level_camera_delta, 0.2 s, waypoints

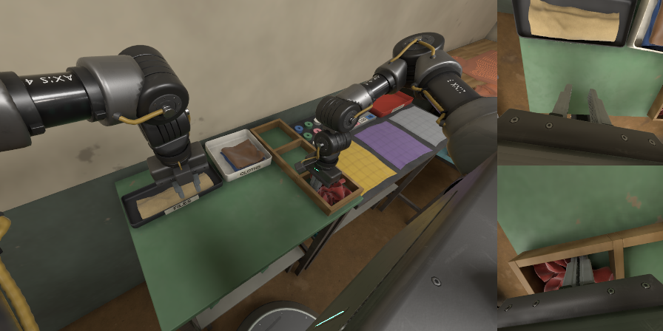R 249 600 453, 2 100 -3, -54 4 84, 2. L -124 443 321, 6 100 4, 89 -7 45, 30. Base. Camera 615, 3 74 67, 100 -5 0

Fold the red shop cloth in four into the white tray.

R501489500501500500499 L500500500
